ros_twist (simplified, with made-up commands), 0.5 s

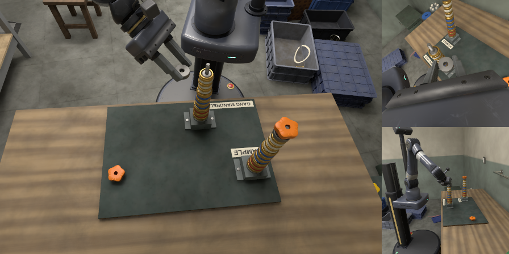R 452 -42 258, 20 73 -65, 97 -26 1, 37. Base. Camera 820 31 674, -47 -5 -88, -18 98 4

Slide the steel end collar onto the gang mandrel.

twist: {linear: {x: -0.030, y: 0.102, z: 0.088}, angular: {x: -0.01, y: -0.01, z: -0.17}}
gripper: {position: 0.027}
cmd_vel: {linear: {x: 0.000, y: 0.000}, angular: {z: 0.000}}
